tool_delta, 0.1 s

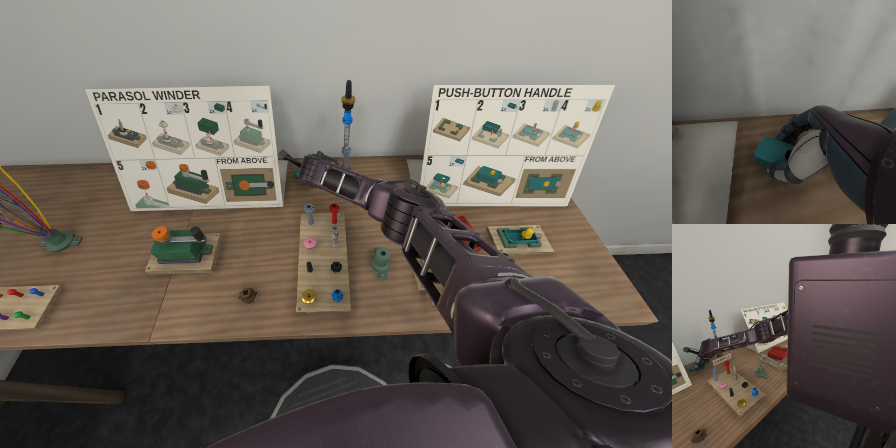R -93 570 582, -47 84 27, 50 0 87, 31, tips 13 17 104, 20 61 105, 6 61 105, -8 34 51, -18 34 46. Base. Head -18 55. Camera 1349, 0 82 57, 100 0 0

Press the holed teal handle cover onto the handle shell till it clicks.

R500500500500500500485t502518496i499490498m499492498r500500498l500500498 B500500500 E501500
